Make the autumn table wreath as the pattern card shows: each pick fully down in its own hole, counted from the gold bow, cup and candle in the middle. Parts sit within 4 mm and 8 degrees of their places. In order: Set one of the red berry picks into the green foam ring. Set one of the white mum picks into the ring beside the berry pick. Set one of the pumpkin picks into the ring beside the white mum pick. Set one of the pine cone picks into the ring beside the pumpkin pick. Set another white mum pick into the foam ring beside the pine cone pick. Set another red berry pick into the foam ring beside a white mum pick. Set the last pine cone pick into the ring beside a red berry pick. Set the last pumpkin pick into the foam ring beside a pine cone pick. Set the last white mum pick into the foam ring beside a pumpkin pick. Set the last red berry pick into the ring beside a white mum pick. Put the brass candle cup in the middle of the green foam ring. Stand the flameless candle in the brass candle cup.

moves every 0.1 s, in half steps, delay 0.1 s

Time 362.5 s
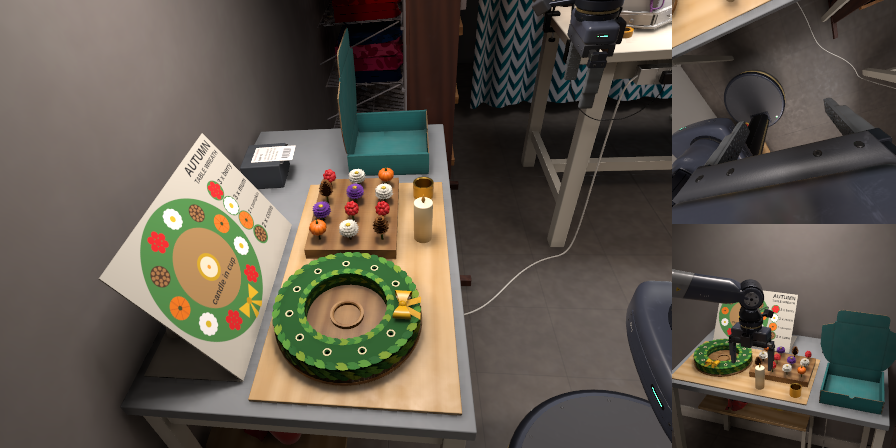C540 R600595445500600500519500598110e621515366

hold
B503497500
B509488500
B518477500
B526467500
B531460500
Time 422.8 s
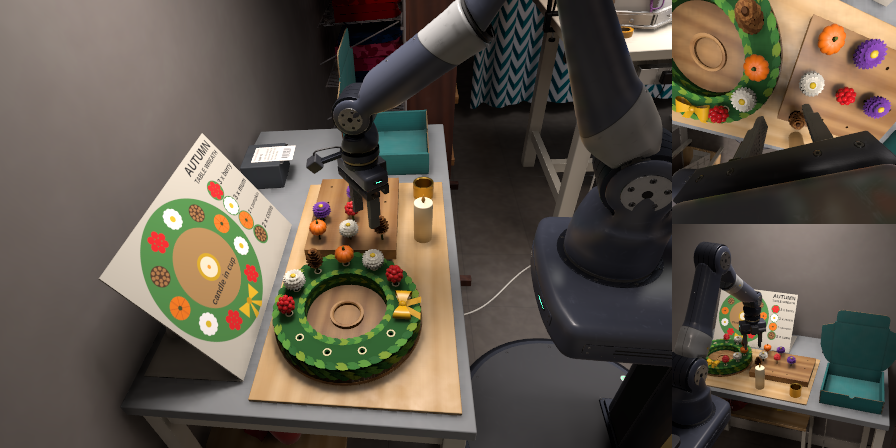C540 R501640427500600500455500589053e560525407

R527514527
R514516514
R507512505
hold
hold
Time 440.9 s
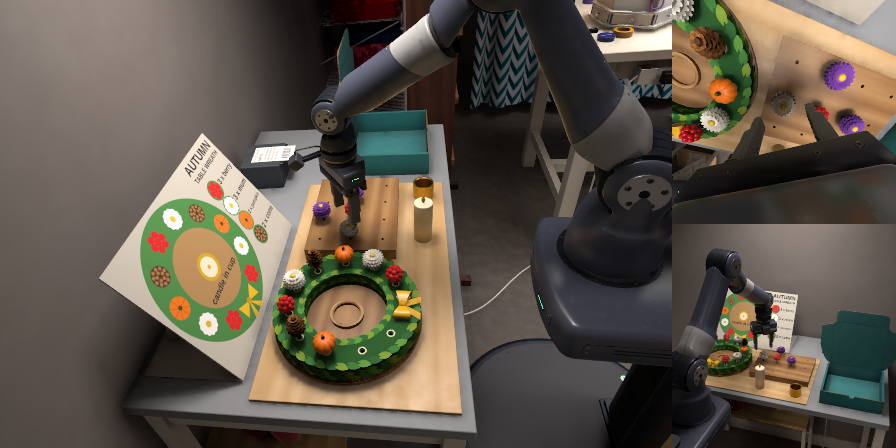C540 R488644435500600500455500589060e550533411

R503502500
R503512500
R501526502
R501538502
R503546503
R503542500
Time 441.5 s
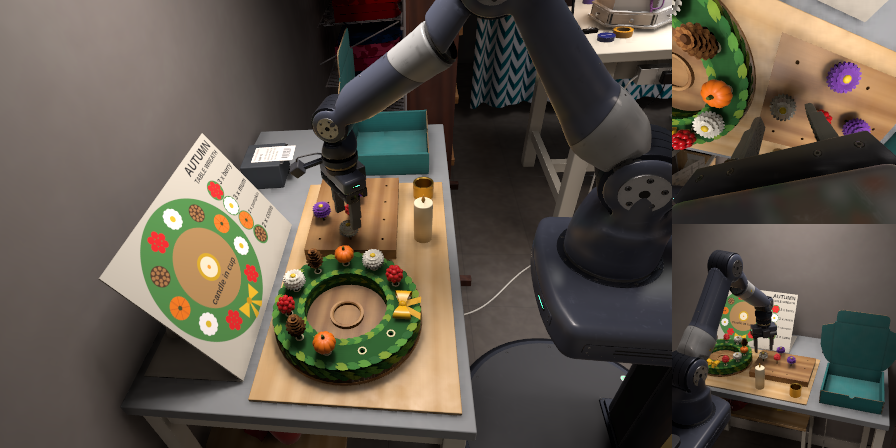C540 R489651435500600500455500589060e546536413

R503534500500500500492
R502522499
R503512500
hold
hold
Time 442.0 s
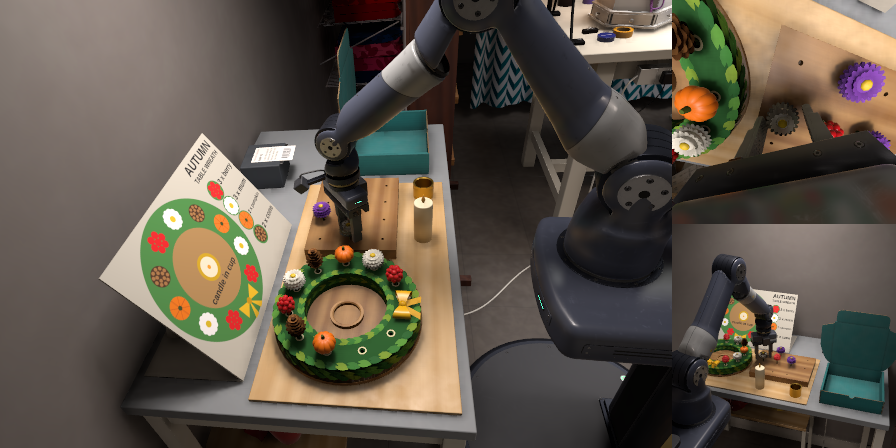C540 R489658435500600500455500589052e543539414

R500498500500500500477
hold
hold
R503498500
hold
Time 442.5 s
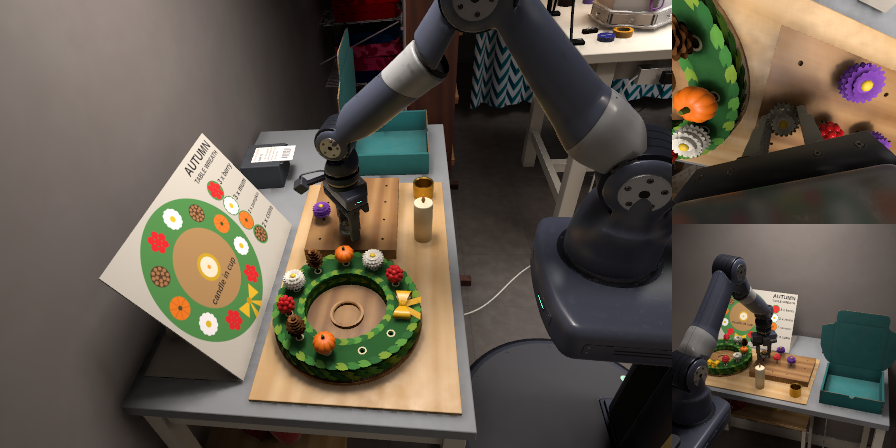C540 R489658435500600500455500589038e543539414

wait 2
R502484499
R500466500
R500440500
R502422496
R504412476
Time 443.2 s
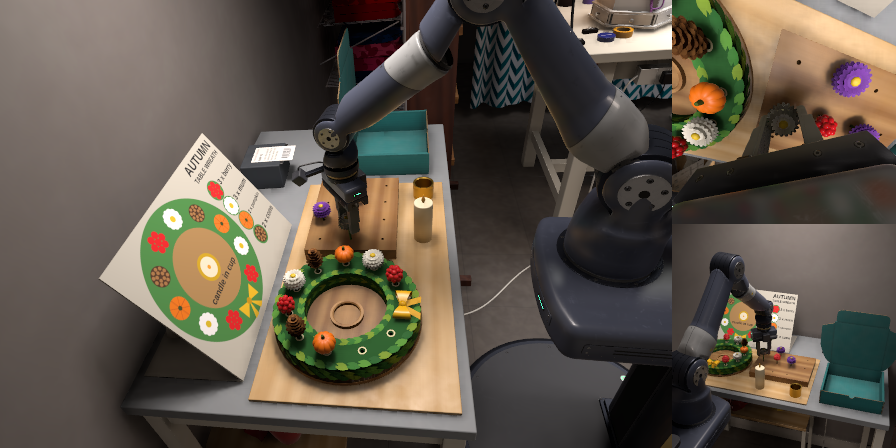C540 R488648435500600500455500589038e549533412

R503420453
R505444427
R505470408
R505488398
R506496397
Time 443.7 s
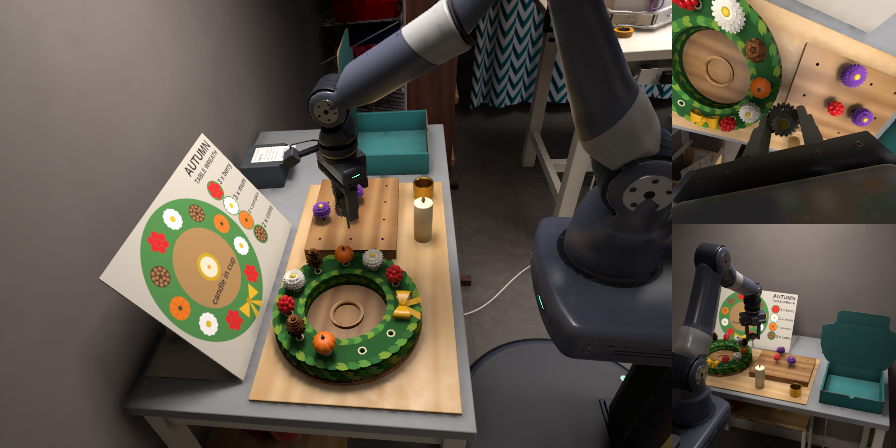C540 R489633417500600501455500589038e557526401

R506500397
R506500397
R505500395
R505498398
R506498400
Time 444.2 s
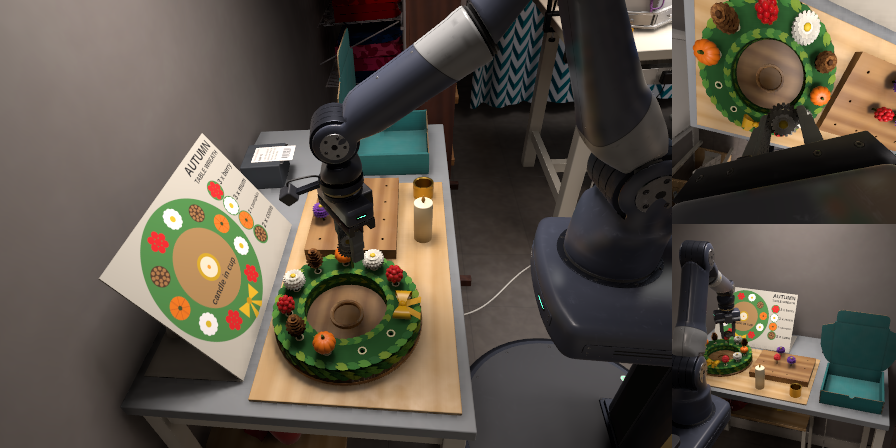C540 R490633389500600501455500589038e558525389

R505500398498500501500
R504504407
R504512417
R506524441
R504532463
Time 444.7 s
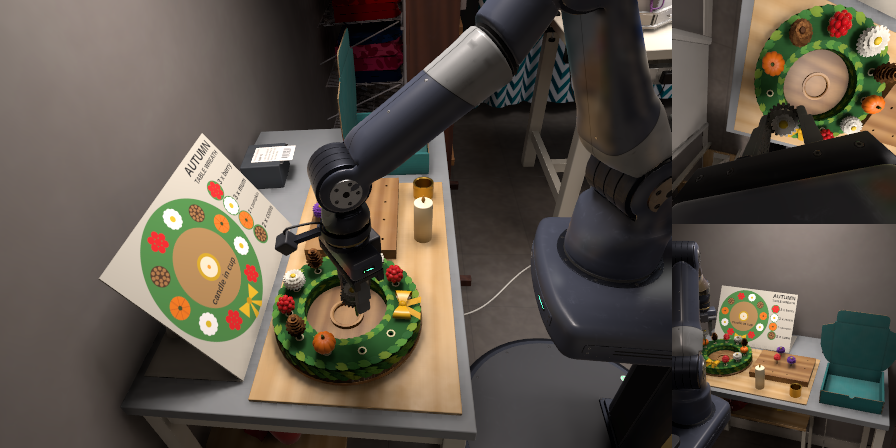C540 R491635363500600500455500589038e556527379

R502530483
R502522496
R501510502
hold
hold
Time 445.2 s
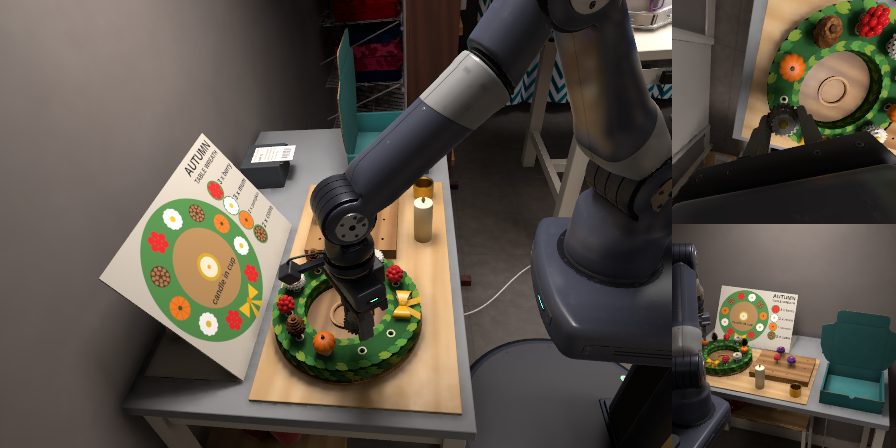C540 R491641360500600500455500589038e553529378

hold
R503506503
R503516503
R503526503
R501530502
R501532502
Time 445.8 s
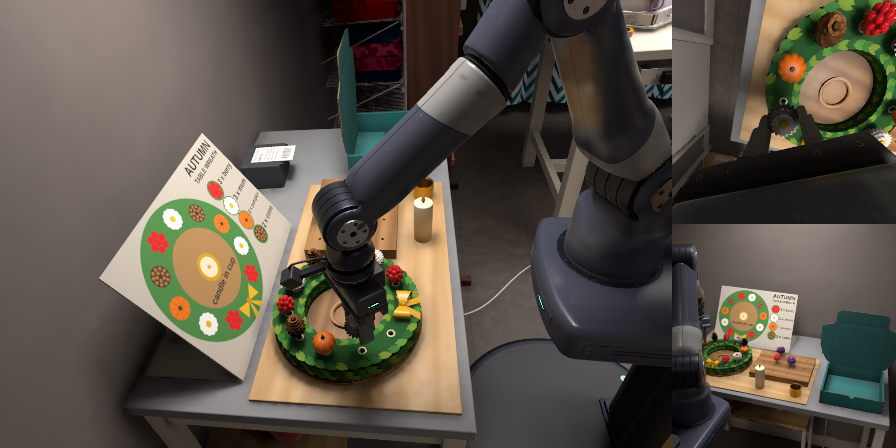C540 R491646360500600500455500589038e551531377

R501532502
R501530502
R503528503
R501520502
R501510502
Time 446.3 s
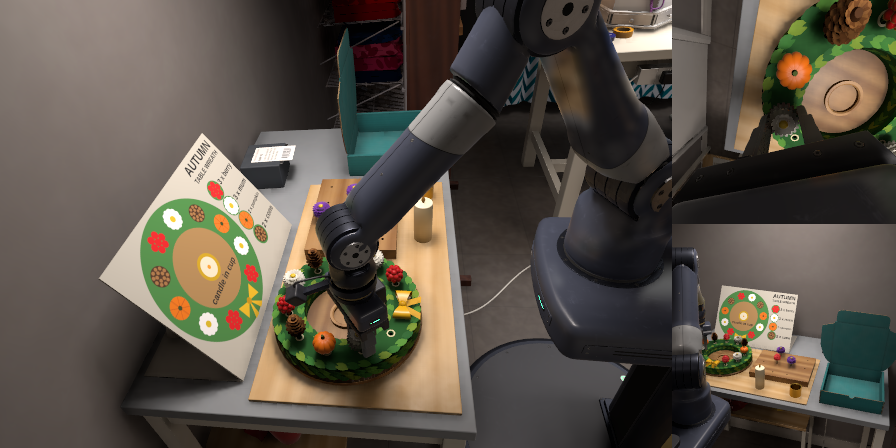C540 R491654360500600500455500589038e546534376

hold
R501500502
hold
hold
R501498502500500500511
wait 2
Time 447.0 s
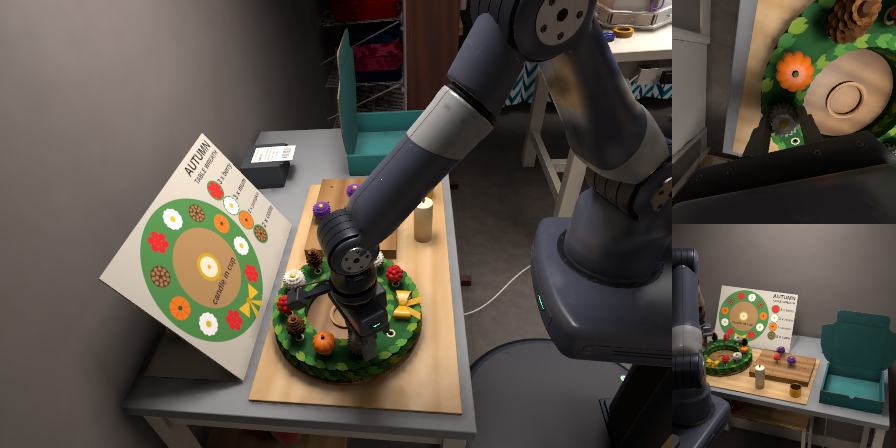C540 R491655360500600500455500589043e546535376

hold
R501490502
R501476502
R501454507
R502432519500498500500
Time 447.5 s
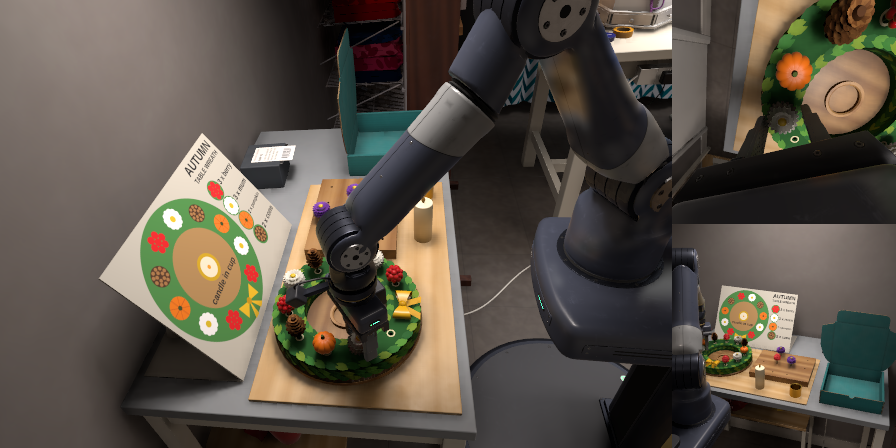C540 R491652360500600500455500589049e549532377

R503434544500496500504
R500454580500496500500
R501478602500496500500
R500490608500496500500
R500496611500496500500
